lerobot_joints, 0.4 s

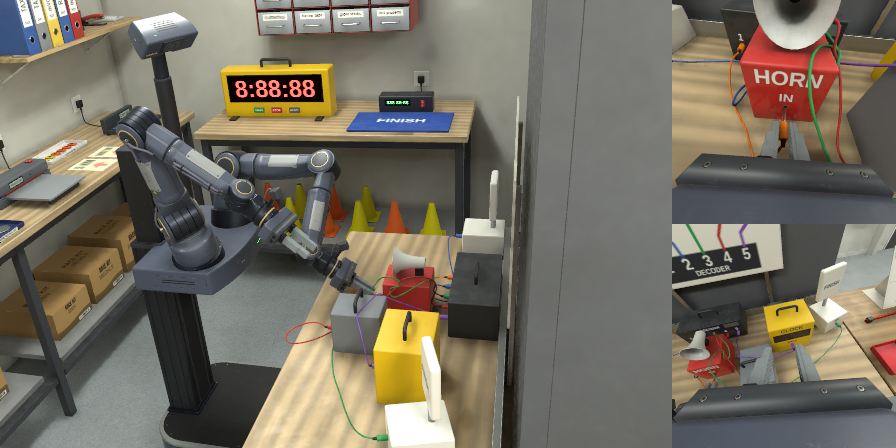R joints 44 0 28 120 82 -6 78, 503 -366 1150, 80 -14 -58, -17 -98 0, 32. L joints -6 89 35 87 35 -71 119, 588 -85 855, 83 1 -55, 1 -100 0, 13. Torso joints 586. Base. Camera 1005 -1769 1957, -26 86 -45, 97 25 -8
{"right_j1.pos": 43.7, "right_j2.pos": 0.5, "right_j3.pos": 27.8, "right_j4.pos": 120.0, "right_j5.pos": 82.3, "right_j6.pos": -5.8, "right_j7.pos": 78.0, "right_grip.pos": 29, "left_j1.pos": -6.0, "left_j2.pos": 88.6, "left_j3.pos": 35.1, "left_j4.pos": 86.7, "left_j5.pos": 34.7, "left_j6.pos": -71.3, "left_j7.pos": 119.4, "left_grip.pos": 11, "t1.pos": 585.8, "forward.pos": 0.0, "left.pos": 0.0, "turn_left.pos": 0.0}

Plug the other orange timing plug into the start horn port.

{"right_j1.pos": 43.7, "right_j2.pos": 0.6, "right_j3.pos": 27.8, "right_j4.pos": 119.9, "right_j5.pos": 82.3, "right_j6.pos": -5.8, "right_j7.pos": 78.0, "right_grip.pos": 29, "left_j1.pos": -5.9, "left_j2.pos": 88.9, "left_j3.pos": 35.0, "left_j4.pos": 83.5, "left_j5.pos": 35.0, "left_j6.pos": -68.7, "left_j7.pos": 117.6, "left_grip.pos": 0, "t1.pos": 585.8, "forward.pos": 0.1, "left.pos": 0.1, "turn_left.pos": 0.0}
